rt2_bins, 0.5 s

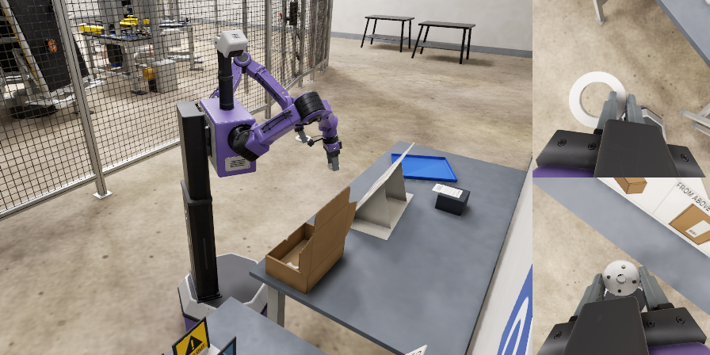R 498 -173 941, 20 -3 -98, -16 -99 0, 57. L 497 149 940, 38 -13 -91, -33 -94 0, 17. Base. Camera -324 -1571 1733, 29 83 -47, 94 -33 0

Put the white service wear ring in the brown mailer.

0 128 128 128 128 128 128 128 128 128 128 128 128 128 254 22 144 66
